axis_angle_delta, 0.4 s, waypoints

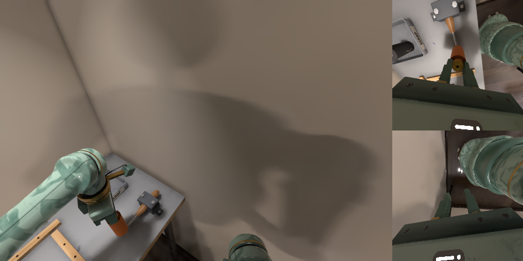R 214 -120 872, 1 0 -100, -94 34 -1, 33. L 368 209 991, 0 0 -100, -91 -41 -1, 24. Base. Camera 113 -7 1518, 74 -6 -67, -8 -100 0

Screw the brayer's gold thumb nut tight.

right position: 0.0 0.0 0.0
left position: -0.1 0.0 0.0; rotation: -0.01 0.00 -1.00 17.3; gripper: 0.0
base: 0.0 0.0 0.0
